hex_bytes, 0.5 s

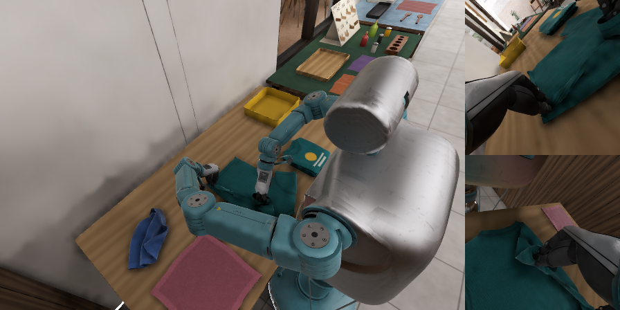R 69 861 519, 0 100 0, -39 0 -92, 0, tips 14 43 125, 22 49 125, 3 50 127. L -149 880 618, 0 100 -1, -63 -1 -78, 0, tips 14 -39 126, 21 -52 126, 4 -50 125. Base. Camera 1719, -5 75 66, 100 7 0

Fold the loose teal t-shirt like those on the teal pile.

82477F932805804795FFF8008008008008008008008008007FF7D1877800800800FFF800800800800800800800800800800800800
